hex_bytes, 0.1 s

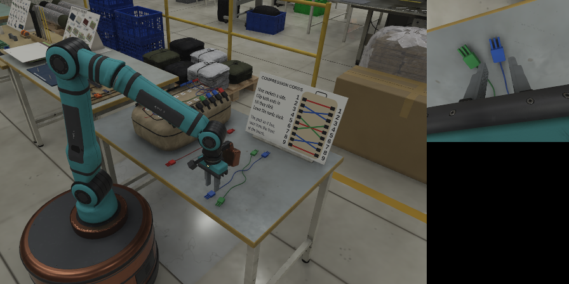R -2 834 935, 0 100 0, -71 0 70, 34. Camera 884, 0 56 83, 100 0 0

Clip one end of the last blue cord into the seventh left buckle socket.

7FF8048738087F7801B11
